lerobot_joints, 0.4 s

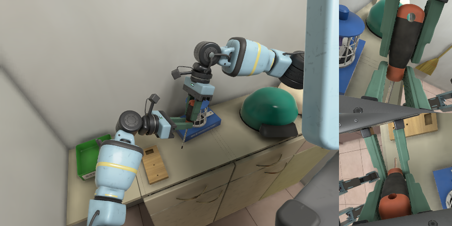R joints 115 13 -80 71 -67 87 -18, 515 30 234, -16 41 -90, 96 -14 -24, 31. L joints 89 35 -63 83 133 -70 -52, 512 51 207, -23 -90 -37, -96 14 24, 25. Torso joints 469. Base. Camera 176 323 690, 61 -37 -71, -57 -82 -6
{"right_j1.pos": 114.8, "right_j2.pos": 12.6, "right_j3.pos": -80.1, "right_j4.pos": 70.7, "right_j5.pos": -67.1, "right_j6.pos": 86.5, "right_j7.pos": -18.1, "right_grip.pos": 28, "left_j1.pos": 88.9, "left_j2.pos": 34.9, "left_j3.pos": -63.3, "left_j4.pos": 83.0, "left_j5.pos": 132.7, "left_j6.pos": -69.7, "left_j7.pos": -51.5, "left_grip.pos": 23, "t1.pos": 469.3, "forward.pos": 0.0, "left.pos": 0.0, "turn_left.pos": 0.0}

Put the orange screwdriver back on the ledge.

{"right_j1.pos": 114.8, "right_j2.pos": 12.6, "right_j3.pos": -80.1, "right_j4.pos": 70.7, "right_j5.pos": -67.1, "right_j6.pos": 86.5, "right_j7.pos": -18.1, "right_grip.pos": 40, "left_j1.pos": 88.8, "left_j2.pos": 35.0, "left_j3.pos": -63.3, "left_j4.pos": 83.1, "left_j5.pos": 132.7, "left_j6.pos": -69.6, "left_j7.pos": -51.5, "left_grip.pos": 0, "t1.pos": 469.4, "forward.pos": 0.0, "left.pos": 0.0, "turn_left.pos": 0.0}
